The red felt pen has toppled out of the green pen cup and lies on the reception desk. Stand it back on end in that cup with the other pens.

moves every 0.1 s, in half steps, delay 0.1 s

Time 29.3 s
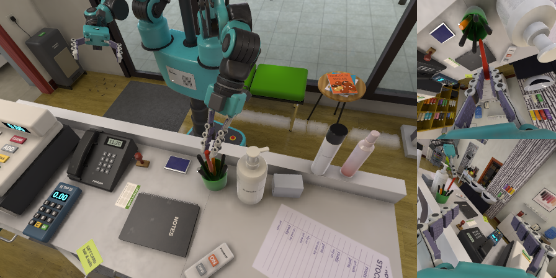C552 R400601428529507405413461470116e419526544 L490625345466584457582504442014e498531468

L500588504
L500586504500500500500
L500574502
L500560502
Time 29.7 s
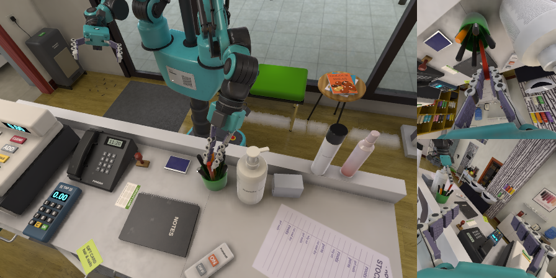C552 R400601428529507405413461470116e419526544 L490640345465583457582504442014e499534460

L500542500
L500528500
L500518500
L500512500
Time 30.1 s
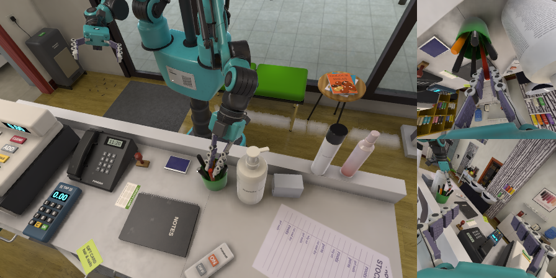C552 R400601428529507405413461470116e419526544 L490646344465583457582504442014e500536456

hold
hold
hold
hold
L500496502500500500513
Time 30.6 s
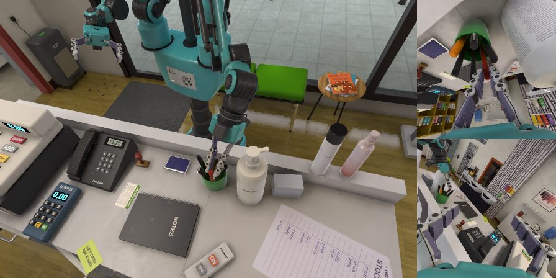C552 R400601428529507405413461470116e419526544 L490647344466584457582504442014e500537455

hold
hold
hold
L498496504
hold
